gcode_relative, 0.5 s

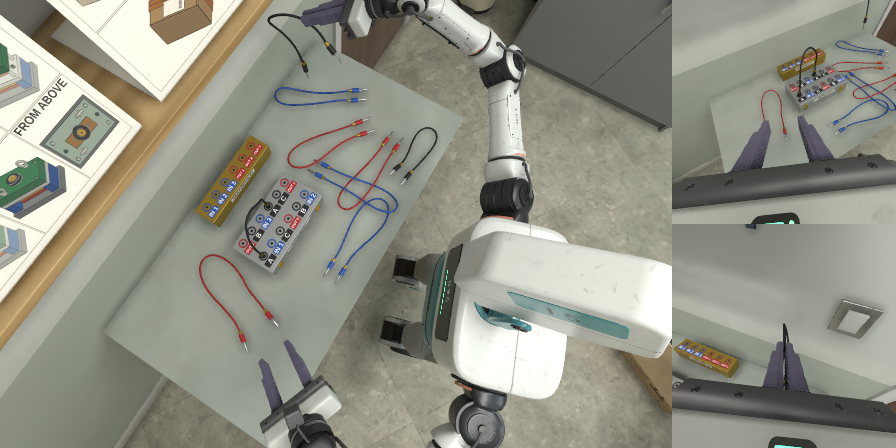R 589 -536 376, 87 -4 -50, -4 -100 0, 4. L 467 211 317, 54 -46 -71, -64 -77 0, 50. Base. Camera 372 87 1085, 6 -22 -97, -97 -23 0

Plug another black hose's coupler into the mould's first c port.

T1 G91 G1 X0.0 Y0.0 Z0.0 A0.0 B0.0 C0.0 S0.0
